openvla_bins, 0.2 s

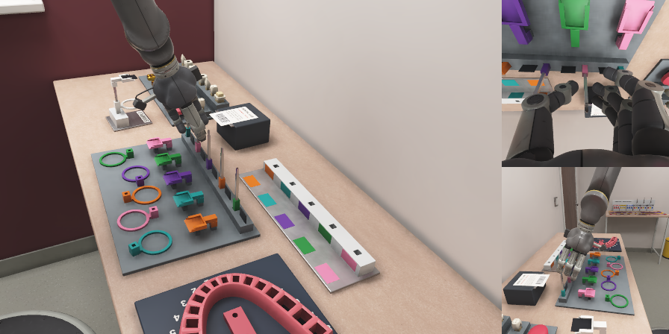R -137 -97 1043, 27 66 70, -44 -56 70, 24, tips 0 -25 176, 30 39 179, 0 23 178, -30 25 178. Base. Camera 1463, 4 -83 -56

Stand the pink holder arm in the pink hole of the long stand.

128 128 128 128 128 128 0 128 138 128 128 128 128 128 115 126 128 128 128 128 128 128
